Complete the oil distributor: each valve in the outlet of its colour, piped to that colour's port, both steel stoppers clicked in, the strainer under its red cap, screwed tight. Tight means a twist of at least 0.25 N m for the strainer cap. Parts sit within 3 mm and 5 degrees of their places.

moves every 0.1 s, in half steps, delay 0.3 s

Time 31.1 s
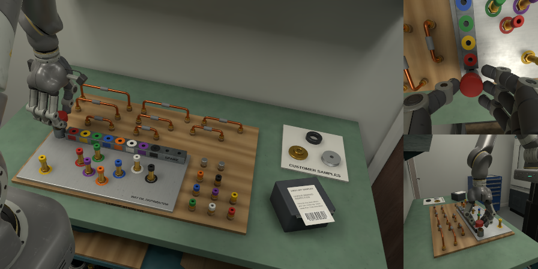C541 R411665450500600500473500404038t500469676i530526677m500531678r470526677e437523390

hold
hold
R500504500t500506498i500498500m500493498r500498500
R500508500t500509498i500497500m500492498r500497500
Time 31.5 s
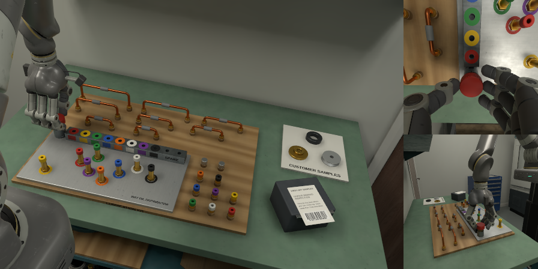C541 R410667450500600500477500403038t500469676i530526677m500531678r470526677e437524391

R500512500
R500514500m500491498
R502512499t500508498i500498500m500489498r500498500
R502508499t500506499m500491499
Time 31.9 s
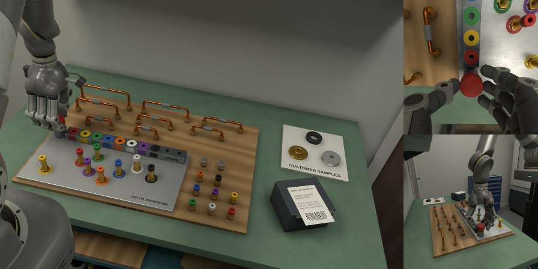C541 R410669450500600500476500403037t500471676i530524677m500531678r470524677e437525391

R499506498500514500500t500502500i500500499m500497500r500500499
R498504496500536500500t500501500i500501500m500501500r500501500e478496498
R501504497500564500500
R501502497500590500500
